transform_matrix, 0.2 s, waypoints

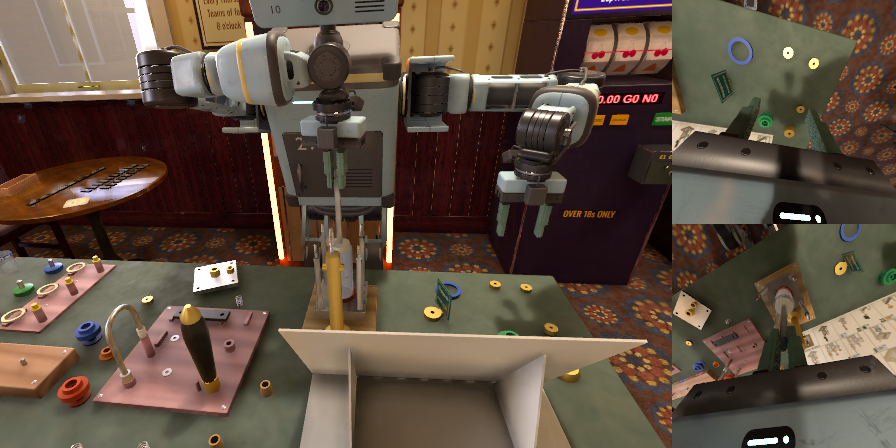R 388 45 1087, 0 0 -100, 21 98 0, 11. L 345 420 962, 0 0 -100, 1 100 0, 64. Base. Camera 1042 137 1346, -87 -13 -47, -12 99 -5
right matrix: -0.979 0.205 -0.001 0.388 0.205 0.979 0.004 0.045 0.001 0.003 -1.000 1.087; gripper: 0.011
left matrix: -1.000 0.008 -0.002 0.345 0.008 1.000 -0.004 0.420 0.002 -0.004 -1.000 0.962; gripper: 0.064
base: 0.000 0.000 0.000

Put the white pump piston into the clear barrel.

right matrix: -0.978 0.207 0.000 0.389 0.207 0.978 0.003 0.045 0.000 0.003 -1.000 1.083; gripper: 0.000
